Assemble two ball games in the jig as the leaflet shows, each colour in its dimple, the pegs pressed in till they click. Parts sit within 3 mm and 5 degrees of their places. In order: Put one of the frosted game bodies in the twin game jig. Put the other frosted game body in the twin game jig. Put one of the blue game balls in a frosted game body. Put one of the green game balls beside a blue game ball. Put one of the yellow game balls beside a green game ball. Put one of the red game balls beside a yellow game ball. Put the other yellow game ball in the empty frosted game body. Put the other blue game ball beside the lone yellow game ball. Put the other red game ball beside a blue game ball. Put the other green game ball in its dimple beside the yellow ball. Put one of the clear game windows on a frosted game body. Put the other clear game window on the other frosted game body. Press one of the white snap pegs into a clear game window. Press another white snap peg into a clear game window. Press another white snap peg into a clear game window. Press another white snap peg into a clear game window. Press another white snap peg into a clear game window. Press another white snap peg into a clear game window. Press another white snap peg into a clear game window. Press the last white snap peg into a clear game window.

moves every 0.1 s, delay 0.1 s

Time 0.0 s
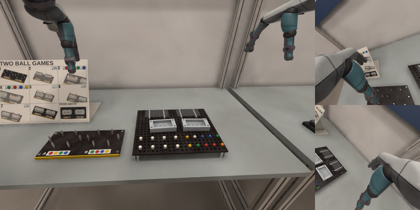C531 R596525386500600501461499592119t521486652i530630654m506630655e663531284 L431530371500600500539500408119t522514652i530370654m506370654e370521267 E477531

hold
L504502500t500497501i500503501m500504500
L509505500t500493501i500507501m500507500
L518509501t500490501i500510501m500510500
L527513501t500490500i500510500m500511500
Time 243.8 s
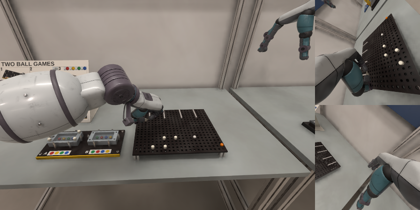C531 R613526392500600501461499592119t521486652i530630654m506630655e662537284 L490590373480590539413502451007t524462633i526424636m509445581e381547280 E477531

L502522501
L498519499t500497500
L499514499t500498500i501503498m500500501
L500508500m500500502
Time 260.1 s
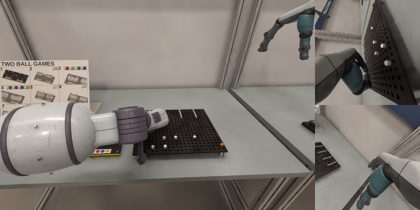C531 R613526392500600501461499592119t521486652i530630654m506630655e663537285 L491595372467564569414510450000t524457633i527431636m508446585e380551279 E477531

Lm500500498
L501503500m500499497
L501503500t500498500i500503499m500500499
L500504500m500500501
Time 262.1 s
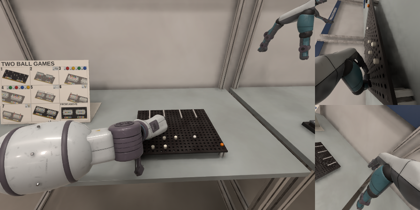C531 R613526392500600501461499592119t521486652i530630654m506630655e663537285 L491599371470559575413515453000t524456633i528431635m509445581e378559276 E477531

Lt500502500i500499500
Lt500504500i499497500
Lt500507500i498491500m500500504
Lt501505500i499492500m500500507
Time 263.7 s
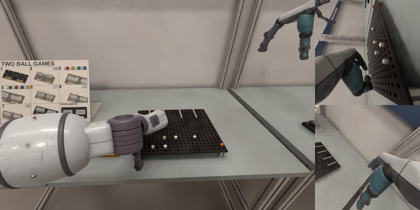C531 R613526392500600501461499592119t521486652i530630654m506630655e663537284 L491593371470559575413515453008t524462633i526421635m509446593e378554276 E477531

L500496500t500499500
L500493500t500497499i500502499m500500498
L500493500t500499500i500501500m500499500
Lt500498499i500502499m500500499
L500498501t500497499i500503499m500500496
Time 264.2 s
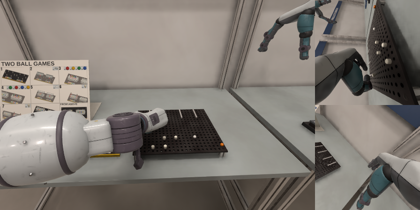C531 R613526392500600501461499592119t521486652i530630654m506630655e663537285 L491591371470559575413515453006t524460633i526422635m509446592e378553277 E477531

L500498501499500499500
L500497501493500497500t500502501i500499501m500500502
L500497501487501495500t500503501m500500503
L500497502483501494500e500473502
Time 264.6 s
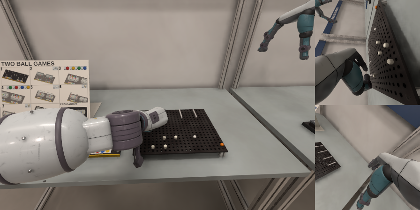C531 R613526392500600501461499592119t521486652i530630654m506630655e663537285 L491591371471563572413515453003t524459632i527424634m509446589e378551277 E477531

L499499502482501493500m500500502
L499499502482501493500
L499500503482501493500m500500501
L499499503483500493500e503481503
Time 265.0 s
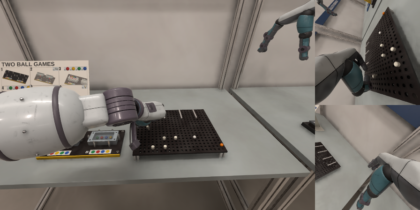C531 R613526392500600501461499592119t521486652i530630654m506630655e662538285 L491592371478581555414511451007t524461633i527423635m509446593e378542278 E477531

L499500503483500493500
L498500503483501493500
L498501504482501493500
L498502504482500493500
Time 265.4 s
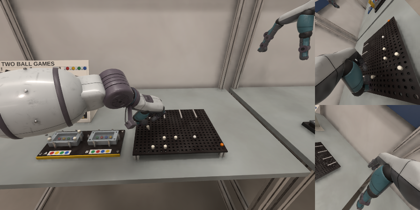C531 R613526392500600501461499592119t521486652i530630654m506630655e663537285 L491592372487593534414506449007t524461633i527423635m509446593e379536279 E477531

L499502503482500493500
L499502503483501493500e509507508
L499501503484501494500
L499503502490500496500
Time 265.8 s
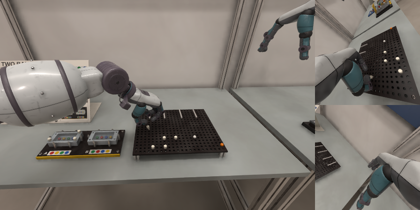C531 R613526392500600501461499592119t521486652i530630654m506630655e663537285 L491593372497600509414502449007t524461633i527423635m509446593e383538282 E477531

L500505501496500498500
L500504500
hold
hold
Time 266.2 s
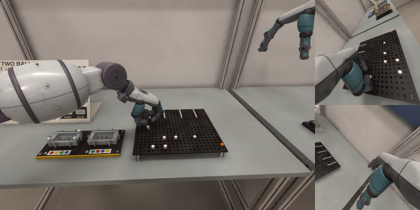C531 R613526391500600501461499592119t521486652i530630654m506630655e663537284 L491594372501600500414501449007t524461633i527423635m509446593e384541283 E477531

hold
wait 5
L499501500500500499500
L498501500500500496500
L496502499501500491500
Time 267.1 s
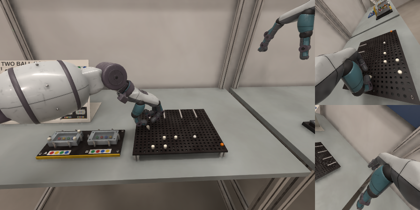C531 R613526391500600501461499592119t521486652i530630654m506630655e663537284 L491594372501600500414501449007t524461633i527423635m509446593e384541283 E477531

L495503498502500487500
L494505498503500484500
L494505499502500484500e485532482
L495504499502500488500
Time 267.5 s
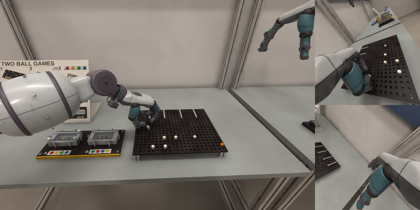C531 R613526392500600501461499592119t521486652i530630654m506630655e663537285 L490595372518598503415517450007t524461633i527423635m509446593e379551278 E477531

L497502500501500493500
L500505500
L502507501500500499500
L503508500
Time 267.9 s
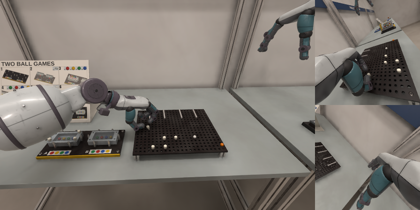C531 R613526392500600501461499592119t521486652i530630654m506630655e663537285 L489596372529596504418527450007t524461633i527423635m509446593e376559274 E477531

L502507500
hold
hold
hold
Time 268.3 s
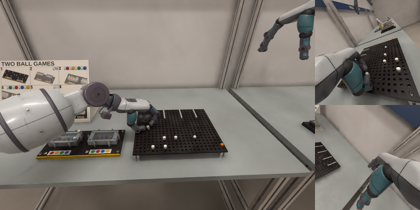C531 R613526392500600501461499592119t521486652i530630654m506630655e663537285 L490599372529596505418527450007t524461633i527423635m509446593e376560274 E477531

Lt500496500i500503500
Lt500495500i500505500
hold
Lt500497500i501505500
Lt500497500i501505500
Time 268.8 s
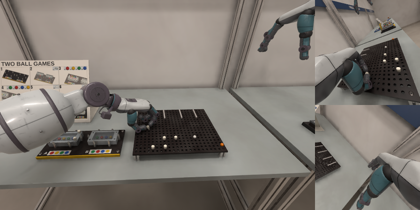C531 R613526392500600501461499592119t521486652i530630654m506630655e663537285 L490599372529596505418527450000t524457633i527427635m509446593e376560274 E477531

hold
Lt500500499i500501499
Lt500498498i500502498m500500498
Lm500500496
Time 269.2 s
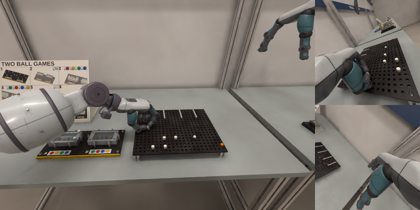C531 R613526392500600501461499592119t521486652i530630654m506630655e663537285 L490599372529596505418527450000t524456634i527429636m509446593e376560274 E477531

Lt500497499i500504499
Lt501497499i501504499m500500496
Lm500500496
L499498500m500500496
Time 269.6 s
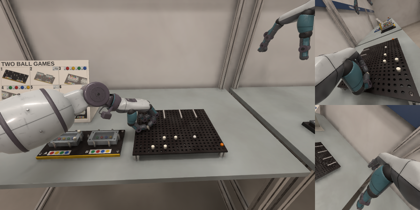C531 R613526392500600501461499592119t521486652i530630654m506630655e663537285 L490599372529596505418527450000t524456633i527430635m509446589e376560274 E477531

L498496500i500503499m500500496
L498493500m500500497
L498491500m500499497
L498491500
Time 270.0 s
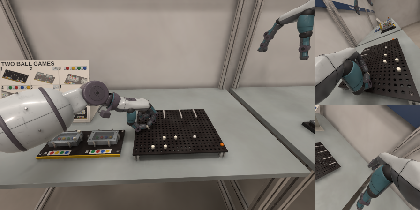C531 R613526392500600501461499592119t521486652i530630654m506630655e663537285 L489597372529596505418527450000t524456633i527430636m509446583e376560274 E477531

hold
hold
hold
L500495500
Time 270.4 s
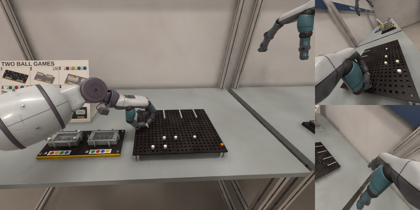C531 R613526392500600501461499592119t521486652i530630654m506630655e663537285 L489595372529596505418527450000t524456633i527430636m509445582e376559274 E477531

L499490499
L493484499e496489498
L484483499
L468487498
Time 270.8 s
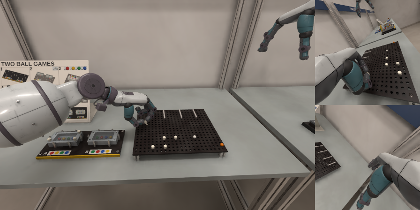C531 R613526392500600501461499592119t521486652i530630654m506630655e663537285 L487591371529596505418527450000t525456633i527430636m509445582e375557273 E477531

L454495497
L445498497500502502500t500497499i501503498e480500478
L443500496499504505500i501504498m500500499e483495481
L443499496499505506500t500496498i501505497m500500498e486494484
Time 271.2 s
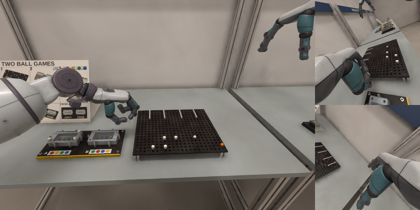C531 R613526392500600501461499592119t521486652i530630654m506630655e663537285 L468588370527596505417526451000t524456633i527430636m509445582e368556266 E477531

L444500496499506507500t500495498e488495485
L443500497499506507500t500494498i501506497m500500498e490494488
L442500497499506507500i501507496e491492489
L443500496499506507500t501494497e492492490
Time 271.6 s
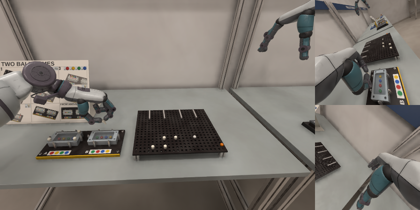C531 R613526392500600501461499592119t521486652i530630654m506630655e663537285 L443588369519598502411518458000t524456633i527430636m509445579e362554259 E477531

L443499496499506507500t501493497e493492491
L443499496499506507500e494492492
L443500497499505507500e495491494
L444500497499505507500e496491495
